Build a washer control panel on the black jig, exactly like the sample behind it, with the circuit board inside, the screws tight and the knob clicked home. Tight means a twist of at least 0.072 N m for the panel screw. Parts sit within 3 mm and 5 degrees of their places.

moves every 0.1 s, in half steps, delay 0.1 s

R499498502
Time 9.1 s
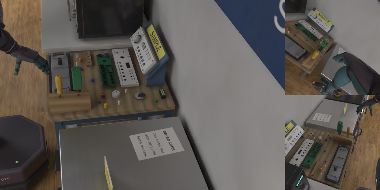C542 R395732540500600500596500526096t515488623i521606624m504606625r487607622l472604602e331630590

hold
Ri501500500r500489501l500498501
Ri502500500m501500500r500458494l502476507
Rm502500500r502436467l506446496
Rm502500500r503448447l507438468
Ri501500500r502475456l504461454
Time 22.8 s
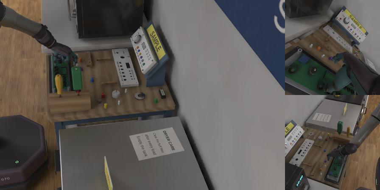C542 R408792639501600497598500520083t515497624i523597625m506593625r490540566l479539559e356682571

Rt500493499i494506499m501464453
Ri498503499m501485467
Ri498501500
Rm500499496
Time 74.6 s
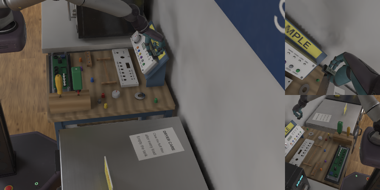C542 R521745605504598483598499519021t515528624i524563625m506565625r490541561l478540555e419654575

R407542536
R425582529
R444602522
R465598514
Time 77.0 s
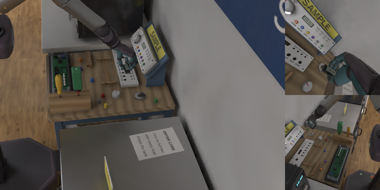C542 R491765599503598483598500519021t515528624i524563625m506565625r490541561l478540555e409649570

hold
hold
R477504507
R454510516501500503500
R423518530
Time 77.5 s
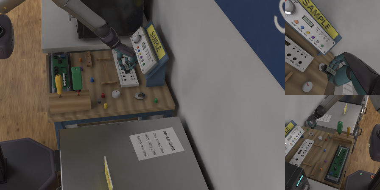C542 R490765599503598483598500519021t515528624i524563625m506565625r490541561l478540555e409649570

R400524539501500506500e493494489
R383530545501500506500e494500482
R376532548501500506500e500506486
R373536549501500506500e504512490
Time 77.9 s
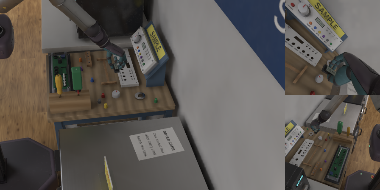C542 R475769605501599484598502519021t515528624i524563625m506565625r490541561l478540555e408648568

R374536551500498507500e510518495
R375536550500498507500
R375536550502500508500
R373536549502500508500
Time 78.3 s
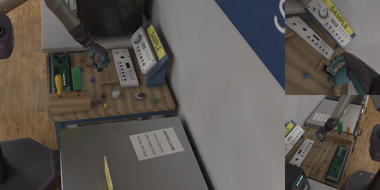C542 R453776614497599484598506520021t515528624i524563625m506565625r490541561l478540555e409650566

R373538549e531544522
R373540549501500506500e536554529
R375542550501500506500e541564537
R379544547500500507500e543572545
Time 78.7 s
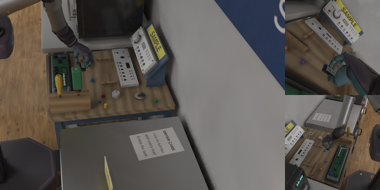C542 R432782623494599485598509520021t515528624i524563625m506565625r490541561l478540555e414657570

R385544544500500507500
R405542535
R429538527501500506500
R458526514
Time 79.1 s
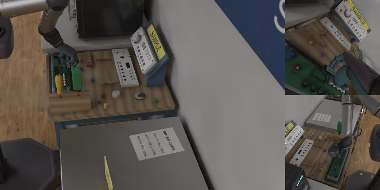C542 R412790631490598485597513520021t515528624i524563625m506565625r490541561l478540555e421670579

hold
hold
hold
hold
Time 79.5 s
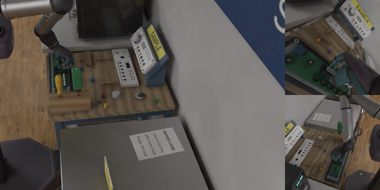C542 R407793633488598486597514520021t515528624i524563625m506565625r490541561l478540555e423675582

hold
hold
R502500497
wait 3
R499498497497506498500
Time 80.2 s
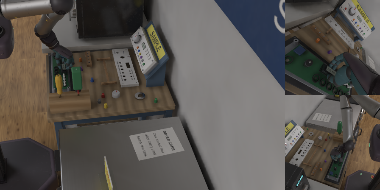C542 R408794632488598486597514520021t515528624i524563625m506565625r490541561l478540555e423675582

R499498497496512500500
R498502499496512500500
R498504499
hold
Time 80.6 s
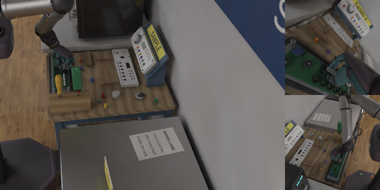C542 R408794632488598484598514514021t515528624i524563625m506565625r490541561l478540555e423676583

R499504497
R499502497500500496500
R500502496498500492500
R498504496497500486500e507524516
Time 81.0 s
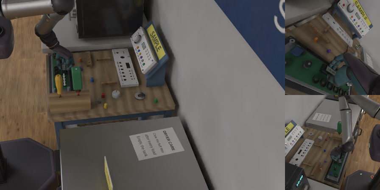C542 R408795632489598484598513513021t515528624i524563625m506565625r490541561l478540555e423677584

R494506499497500482500
R490506501497500482500
R490506501497500482500
R493504500
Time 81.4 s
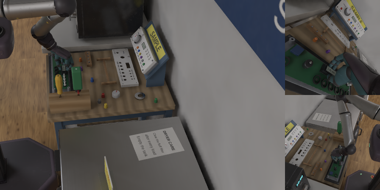C542 R407796632499598482599504513021t515528624i524563625m506565625r490541561l478540555e425681588

hold
R498500499499500497500
R498500499
hold
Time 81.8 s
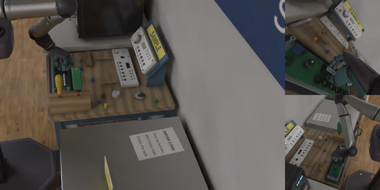C542 R407796632503598481599500513020t515528624i524563625m506565625r490541561l478540555e425684592

hold
Rt501503500i500498500
Rt500501500i500500501m500499500
Rt500498500i500502500m500502500
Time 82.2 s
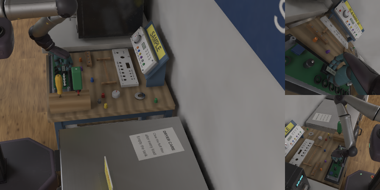C542 R407796632503598481599500513021t515528625i524563626m506565625r490541561l478540555e425684592

Rt500496500i500505500m500505500
hold
Rm500502500
Ri500502500r500500501l500500501
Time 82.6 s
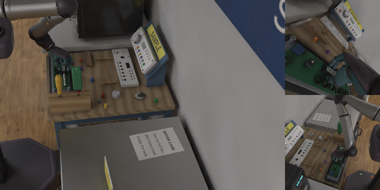C542 R407796632503598481599500513028t515525625i524568626m506569625r490541561l478540555e425684592

hold
R498490499
R498476499
R508464495r500500501l500499501
R525460487503502499500r500500502l500500502
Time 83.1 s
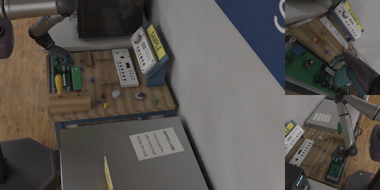C542 R407794632503598481599500513030t515524625i524569626m506569625r490541562l478540556e425683592

R552462476503506499500t500505499i499497499m500499500r500499504l501499503
R584470463504506500500t500506499i499496499r500500501l501500501e480436419
R611478454506508501500t500504499i499498499r500500502l501499502e473438410
R624486448506508501500t500503500i500498500m500499500r500500499l500500499e471446414
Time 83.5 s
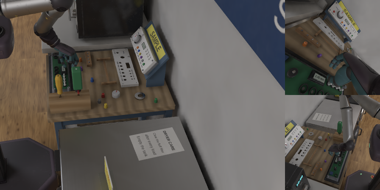C542 R417788628502598483599500511024t515528624i524566625m506568625r490540564l479539558e423673584

R630490446507508500500t500498500i500501500r500500502l500500501e472456428
R630494446507508500500i500501501e474468439
R630498446506508499500e479480450
R630500446506508499500e485490460
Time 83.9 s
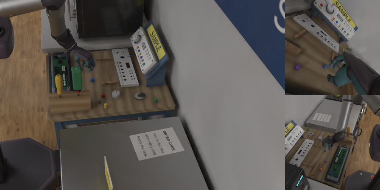C542 R440787619501599487600500506024t515527624i523567625m506567625r490540566l479539559e418665571

R630502446506508499500e490498470
R630502446507508500500e495504478
R630504446507508500500e500510486
R629504448506510499500e505518496
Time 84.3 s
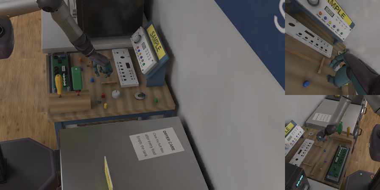C542 R460788611500599489600500501025t515527624i523567626m506567625r490541566l479539559e416664565

R629506448506508499500e510524504
R629506448506508499500e514530511
R629508448506508499500
R629510448506510499500
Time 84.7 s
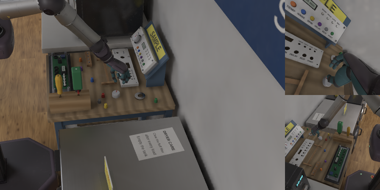C542 R485789601499600493600501496025t515527624i523567626m506567625r490541566l479539559e417667565

R629510448507510497500
R629512448507508497500e520582503
R628514450507508497500
R626518449507508497500
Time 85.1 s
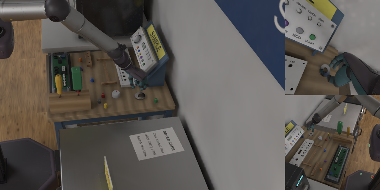C542 R508792592499600497600501490025t515527624i523567626m506567625r490541566l479539559e421676569

R611522454504508498500
R585526461504506498500
R552524473503504499500
hold
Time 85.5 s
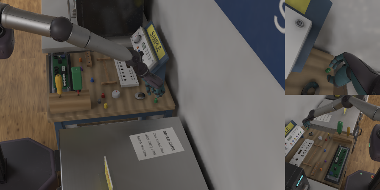C542 R527795585500600500599500487025t515527624i523567626m506567625r490541566l479539559e423699569

hold
hold
hold
hold
hold
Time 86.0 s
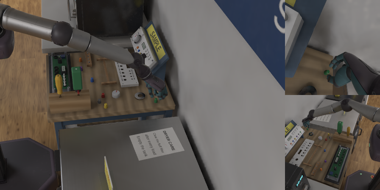C542 R529797584500600500599500486025t515527624i523567626m506567625r490541566l479539559e423705570

hold
R494498501
hold
hold
hold
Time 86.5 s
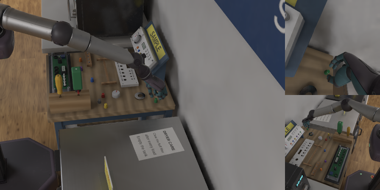C542 R528797584500600500599500486025t515527624i523567626m506567625r490541566l479539559e423705570

R498504503
R500512504
R499522506
R499528502498502499500
R497522501
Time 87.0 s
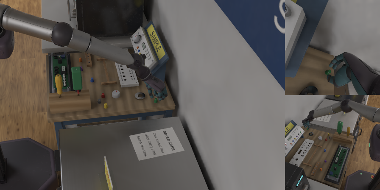C542 R529799585500600500599500486025t515527624i523567626m506567625r490541566l479539559e423707572

hold
hold
Rt500504501i500494500m500496501
hold
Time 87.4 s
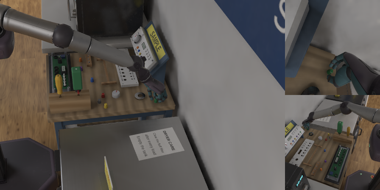C542 R529802585500600500599500485025t515527624i523567626m506567625r490541566l479539559e423710573

Rt500504500i500494499m500495500
Rt500506500i500493500m500494500
Rt500506500i500494500m500494500
Ri500495500m500495500
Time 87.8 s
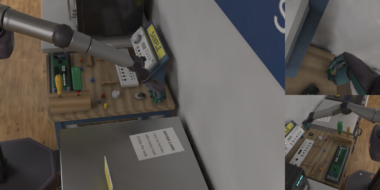C542 R529802585500600500599500485014t515531624i524560625m506562626r490541566l479539559e423710573

Rt500505500i500493500m500494500
Rt500503499i500497499m500498499
Rt500506498i499497498m500498498r500500498l500500499
Ri499499498m500498498r500500497l500500497
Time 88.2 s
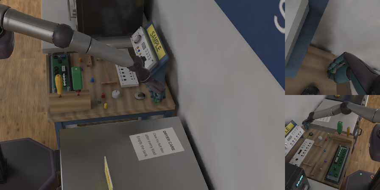C542 R529802585500600500599500485007t515534625i524555627m506557627r490541566l479539559e423710573

Rt501506498
Rr500500497
Rl501501498
hold
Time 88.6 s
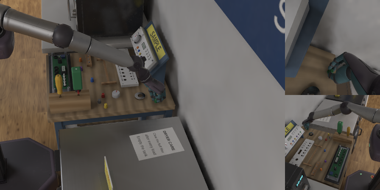C542 R529802585500600500599500485007t515535624i524556626m506558626r490541563l478539557e423710573

Ri499497499r499501498
R497490501
R494476501
R480464506
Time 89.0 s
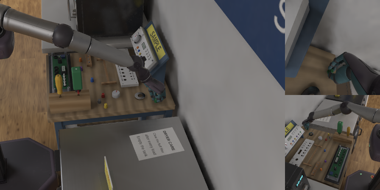C542 R529801585500600500599500485007t515535624i524556626m506558626r490541561l479540555e423710573

R452456513500504500500
R419458516500506500500
R391462520500508500500
R372468520502510501500
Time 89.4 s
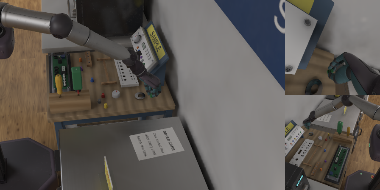C542 R521794587501600499599499483007t515535624i524556626m506558626r490541561l479540555e423695569

R364472522501512503500
R361476522501512503500
R362478521499510502500
R362480521499510502500
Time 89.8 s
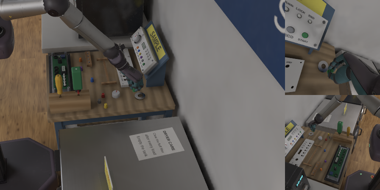C542 R498790591501600500597499476007t515535624i524556626m506558626r490541561l479540555e420672570

R362482521500510500500e472448473
R364484522502510501500e474460470
R365486520502510501500e476468474
R365486520499510502500e481472481
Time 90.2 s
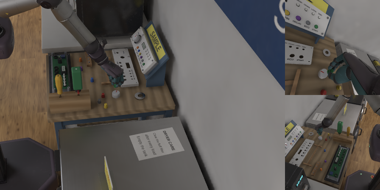C542 R475787594501600500596499471007t515535624i524556626m506558626r490541561l479540555e415661566

R365488517499510502500
R365490517499510502500
R364492514500510500500
R364494514500510500500e499502494
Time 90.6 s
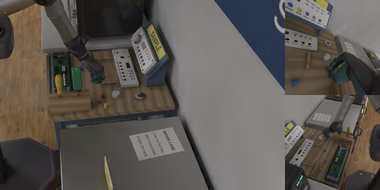C542 R452785597500600499594500465007t515535624i524556626m506558626r490541561l479540555e412657563

R363498512500510500500e505512496
R364502510500510500500e513526498
R364506507499510502500e521538504
R368514505499510502500
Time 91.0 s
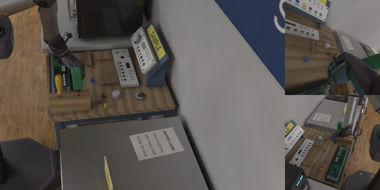C542 R428785599501600500591499459007t515535624i524556626m506558626r490541561l479540555e412658563

R371524503499510502500
R391536501500508500500
R423542499500506500500
R454538498
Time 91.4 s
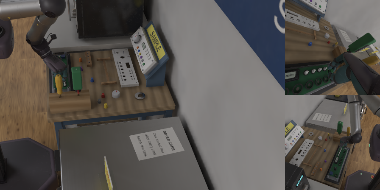C542 R407789600500600499589499454007t515535624i524556626m506558626r490541561l479540555e418670566

hold
R491510499500502500500
hold
hold
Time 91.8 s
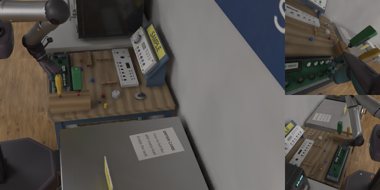C542 R404793600500600499588499453007t515535624i524556626m506558626r490541561l479540555e421679568

Rt501504499i500497499m500496498
hold
R498498499
R499498497e497500489
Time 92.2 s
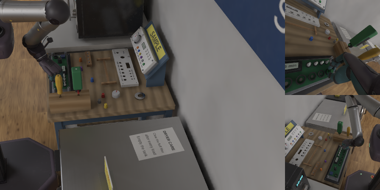C542 R404793600500600499588499452007t516535624i524556625m506558626r490541561l479540555e421679568

Re499498490
hold
hold
R501500498
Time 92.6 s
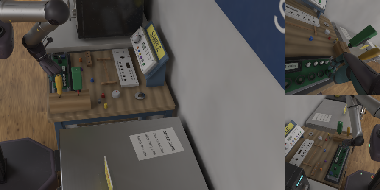C542 R404793600500600499588500452007t516535624i524556625m506558626r490541561l479540555e421679567

hold
hold
R499500502494500501500
R499502502489500503500
R499510502
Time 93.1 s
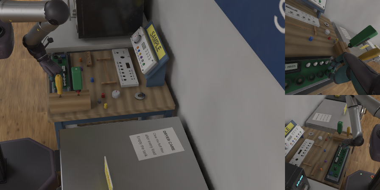C542 R404793600500600499588499452007t516535624i524556625m506558626r490541561l479540555e421679567

R499514502
R498512499
hold
hold
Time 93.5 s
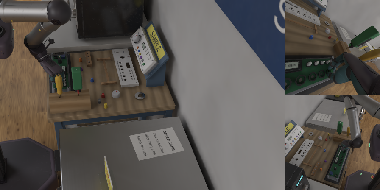C542 R404795600499600494588498452007t516535624i524556625m506558626r490541561l479540555e422681570

hold
Rt500503499i499498500m500497499
Rt500501500i500499500m500499500
Rt500499500i500501500m500501500
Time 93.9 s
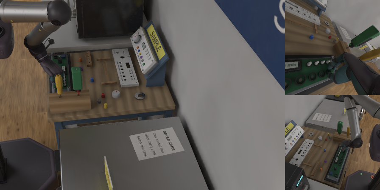C542 R404795600499600494588498452007t516535624i524556626m506558626r490541561l479540555e422681570

Rt500497500i500503500m500504500
Rt500495500i500506500m500506500
Rt500494500i500509500m500507500r500500502l500500502
Rt500496500i500507500m500504500l500499503
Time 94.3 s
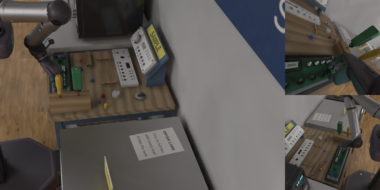C542 R404795600499600494588498453015t515531625i524560626m506563626r490541561l479540555e422681570

Rt500499500l500498503
Ri500501500r500500502l500499503
Rr500500502
R498498499r500500502
R498486499
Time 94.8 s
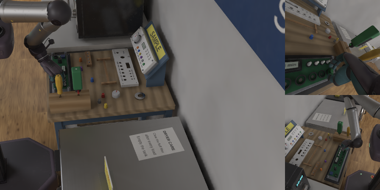C542 R404795600499600494588498453022t515529625i524565626m507565626r490541564l478539559e422681570

R500470500r500499501
R513452506500504500500
R530442509500510500500t500498500i500501500m500501500r500499501e479430485
R557432514500516500500e469414478
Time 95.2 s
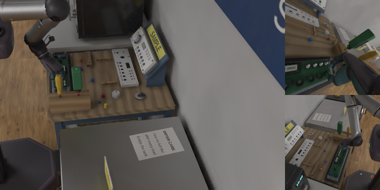C542 R405790600499600494587498451021t515529625i524565626m507565626r490540565l478539559e421677570

R579428516503520499500e459406475
R597424515503522499500e454404476
R604426510503522499500e454414479
R609428502503524499500e456428480
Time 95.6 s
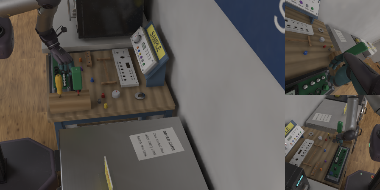C542 R419778603499600495581498441024t515527625i524566626m507566626r490540566l478539559e415661566

R610432493503524499500e460444480
R611438480503524499500e464458478
R613444466501522498500e471470475
R610456451501522498500
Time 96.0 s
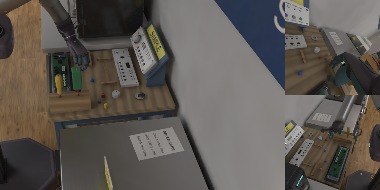C542 R439766601498600497572499430024t515527625i524566626m507566626r490540566l478539559e408650563

R606470436501522498500
R592492423502524497500
R579514415502522497500
R563540414502522497500e511544467
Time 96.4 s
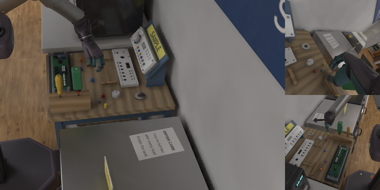C542 R457762590498600498561499421024t515527625i524566626m507566626r490540566l478539559e405649558

R549562417501522498500e520560468
R534586427501522498500
R522602438501522498500
R512614454501522498500
